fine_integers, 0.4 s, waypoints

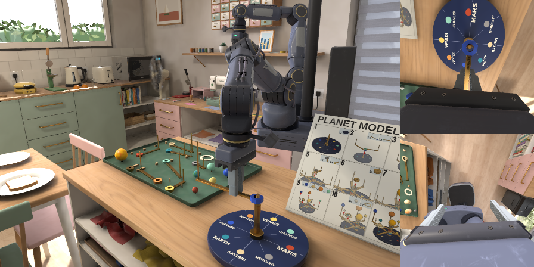R 353 -131 1247, 0 0 -100, 0 -100 0, 110. L 19 790 968, 0 0 -100, 21 98 0, 11. Base. Camera -215 1416 1317, 45 -85 -29, -89 -46 -3
35318,-13073,124744,31407,-1,-29,11000,1940,79036,96788,3323,31196,-13,1093,0,0,0

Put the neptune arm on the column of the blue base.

35299,-13067,124748,31417,-4,-17,11000,1852,79033,90921,3312,31271,-12,8,-10,-11,-1
